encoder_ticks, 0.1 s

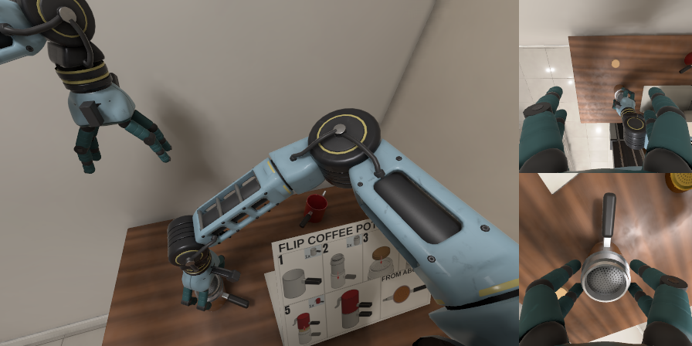R joints 99 -2 -121 97 -84 58 124, 349 62 96, 0 0 -100, -88 48 0, 65, tips 19 -40 131, 19 41 131, -19 40 131, -19 -40 131. L joints 124 32 -105 82 -62 97 -42, 502 151 408, 0 0 -100, 0 -100 0, 112, tips 19 66 131, 19 -66 131, -19 -66 131, -19 66 131. Torso joints 818. Base. Camera 135 -18 662, 71 -17 -69, -23 -97 0
3177,2021,673,3155,1095,2708,3456,65,19,-40,131,19,41,131,-19,40,131,-19,-40,131,3457,2408,852,2981,1338,3157,1574,112,19,66,131,19,-66,131,-19,-66,131,-19,66,131,818,0,0,2048

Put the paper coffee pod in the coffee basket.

3222,2060,707,3192,1128,2740,3440,64,19,-40,131,19,40,131,-19,41,131,-19,-41,131,3421,2413,838,3019,1313,3107,1595,93,19,54,131,19,-54,131,-19,-54,131,-19,54,131,818,0,0,2048
